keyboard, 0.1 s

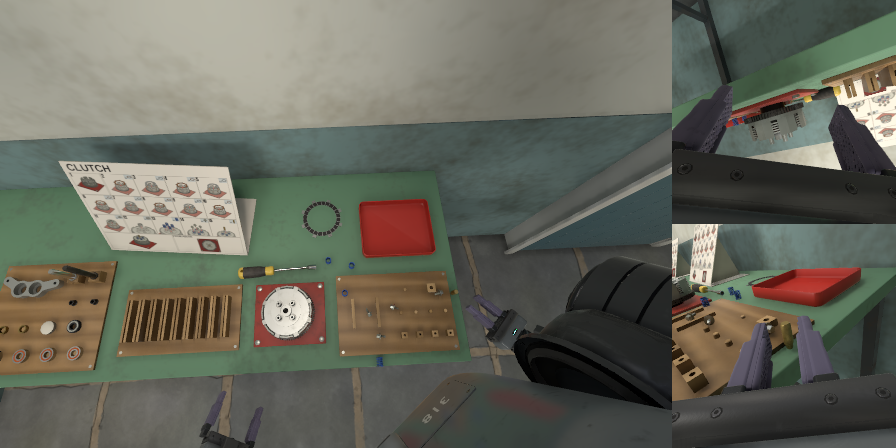R 382 857 97, -74 0 67, 67 0 74, 27. L -240 874 -148, 17 49 85, -81 -43 40, 94. Base. Head -39 69. Camera 1666, 0 93 36, 100 0 0

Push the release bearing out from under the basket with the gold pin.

R> a7 f2 w5
